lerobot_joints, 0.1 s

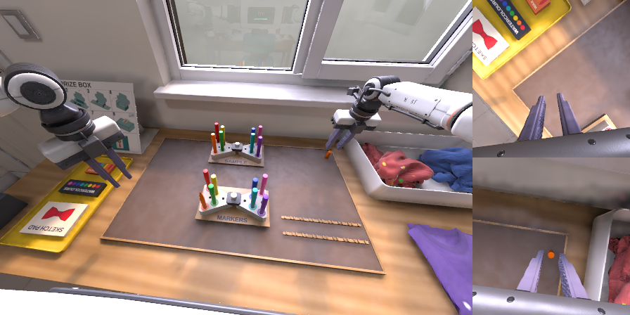R joints 93 30 -111 41 -75 70 10, 667 -349 84, 17 0 -99, -1 -100 0, 32. L joints 122 75 -120 117 98 -88 -80, 379 360 159, 0 0 -100, 87 -50 0, 25. Torso joints 319. Base. Camera 149 8 528, 68 6 -73, 9 -100 0
{"right_j1.pos": 92.8, "right_j2.pos": 29.6, "right_j3.pos": -111.0, "right_j4.pos": 40.9, "right_j5.pos": -75.0, "right_j6.pos": 69.7, "right_j7.pos": 10.3, "right_grip.pos": 25, "left_j1.pos": 122.1, "left_j2.pos": 75.2, "left_j3.pos": -119.6, "left_j4.pos": 117.3, "left_j5.pos": 97.6, "left_j6.pos": -87.9, "left_j7.pos": -80.2, "left_grip.pos": 19, "t1.pos": 319.1, "forward.pos": 0.0, "left.pos": 0.0, "turn_left.pos": 0.0}

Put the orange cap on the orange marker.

{"right_j1.pos": 92.5, "right_j2.pos": 29.6, "right_j3.pos": -111.0, "right_j4.pos": 40.9, "right_j5.pos": -75.1, "right_j6.pos": 69.4, "right_j7.pos": 10.4, "right_grip.pos": 25, "left_j1.pos": 122.1, "left_j2.pos": 75.2, "left_j3.pos": -119.6, "left_j4.pos": 117.3, "left_j5.pos": 97.6, "left_j6.pos": -88.0, "left_j7.pos": -80.2, "left_grip.pos": 19, "t1.pos": 319.0, "forward.pos": -0.1, "left.pos": 0.0, "turn_left.pos": 0.0}
